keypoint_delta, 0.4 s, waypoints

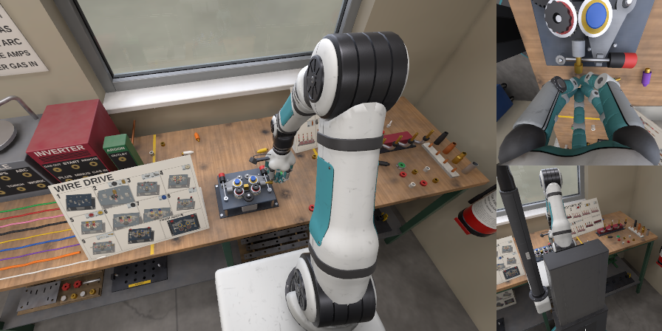R 115 741 506, 2 100 -8, 67 5 75, 5, tips 0 -10 148, 14 -5 147, 6 8 148, -7 9 148, -11 -3 148. Base. Camera 1702, 0 80 60, 100 0 0

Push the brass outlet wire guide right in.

R500510499504500503497500495t500507499i491503501m495494501r504494500l507502501
